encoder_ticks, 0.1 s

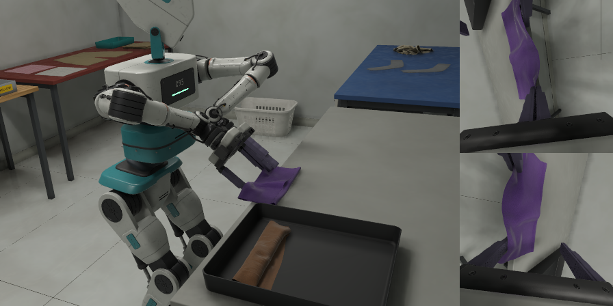R joints 108 41 -124 132 -152 71 18, 527 -149 57, 81 5 -59, 59 3 81, 122. L joints 99 6 -116 119 42 -91 36, 472 10 11, 77 4 -64, -64 -3 -77, 3. Torso joints 296. Base. Camera 1062 -1297 661, -45 81 -38, 88 47 -4
3282,2513,640,3545,322,2854,2249,122,3176,2113,728,3402,2527,1016,2454,3,296,0,0,2048

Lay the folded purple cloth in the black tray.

3280,2514,640,3545,321,2852,2250,94,3176,2113,728,3402,2527,1016,2454,0,296,0,0,2048
